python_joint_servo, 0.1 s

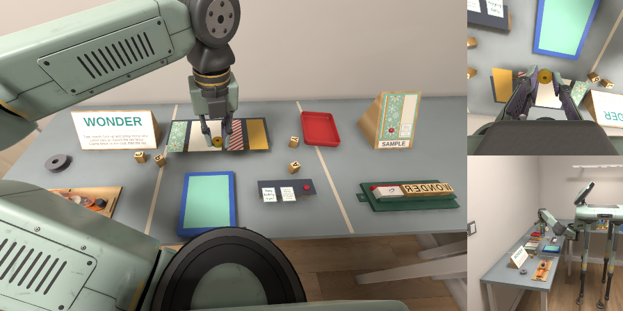R joints -77 114 60 127 53 98 -69, 538 19 139, 0 1 -100, -17 99 1, 26. Torso joints 538. Base. Head -3 52. Camera 231 -4 461, 62 -3 -79, -5 -100 0
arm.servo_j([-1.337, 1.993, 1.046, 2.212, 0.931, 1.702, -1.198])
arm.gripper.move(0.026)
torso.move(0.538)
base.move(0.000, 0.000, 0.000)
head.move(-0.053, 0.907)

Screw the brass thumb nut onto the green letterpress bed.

arm.servo_j([-1.177, 1.987, 1.024, 2.249, 0.908, 1.685, -1.478])
arm.gripper.move(0.023)
head.move(-0.055, 0.905)
